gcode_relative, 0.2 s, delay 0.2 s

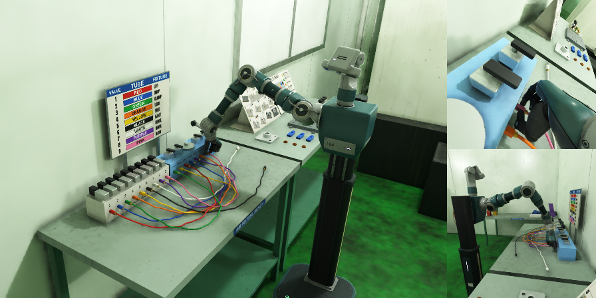R 49 -683 42, 16 -15 -98, -99 -4 -15, 3, tips 17 34 107, 18 57 109, 6 45 63, -10 43 56, -22 42 51. Base. Camera 1697 375 979, -79 -46 -42, -52 85 4

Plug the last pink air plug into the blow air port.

G91 G1 X0.0 Y0.0 Z0.0 A0.0 B0.0 C0.0 S0.0
M100 (base) 0.0 0.3 0.0
